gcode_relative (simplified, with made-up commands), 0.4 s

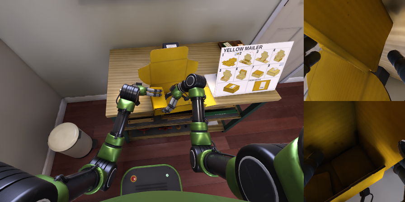R 482 -113 43, -37 62 -69, -89 -3 45, 76, tips 0 -52 147, 12 36 147, -12 45 146. L 580 -55 73, 35 -72 -60, 63 65 -42, 96, tips 0 56 146, 12 -58 146, -12 -55 147. Base. Head -5 59. Camera 96 -6 760, 51 -5 -86, -9 -100 0

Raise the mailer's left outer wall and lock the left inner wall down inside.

T1 G91 G1 X0.0 Y0.0 Z0.0 A0.0 B0.0 C0.0 S97.2
T1 M100 (thumb) 0.0 -3.9 -1.8
T1 M100 (middle) 0.0 1.3 0.4
T2 G91 G1 X-13.2 Y2.9 Z0.8 A3.4 B3.8 C7.4 S93.7
T2 M100 (index) 0.0 1.1 -0.3
